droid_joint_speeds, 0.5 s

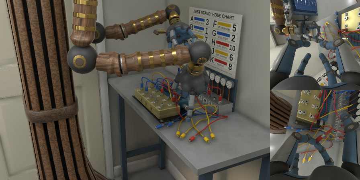R joints 13 -16 12 113 38 -97 9, 438 -256 995, 21 53 -82, 89 -45 -6, 0, tips 0 -8 162, 115 0 177, 0 9 162, -115 0 177. L joints -21 7 7 101 57 -101 -31, 500 -116 1141, -23 -80 -56, -58 57 -58, 52, tips 0 36 178, 36 0 178, 0 -36 179, -36 0 179. Torso joints 678. Camera -202 -1204 1485, 35 86 -38, 92 -39 -3

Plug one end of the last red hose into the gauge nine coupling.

[-0.03, 0.15, -0.01, -0.08, 0.30, -0.15, -0.24, 1.00, 0.000, -0.006, 0.005, -0.002, 0.000, 0.001, 0.000, 0.006, 0.008, 0.002, 0.000, 0.002, -0.01, -0.01, -0.01, -0.02, -0.01, 0.04, -0.01, 0.74, 0.000, 0.000, 0.000, 0.000, 0.000, 0.000, 0.000, 0.000, 0.000, 0.000, 0.000, 0.000, 0.000]
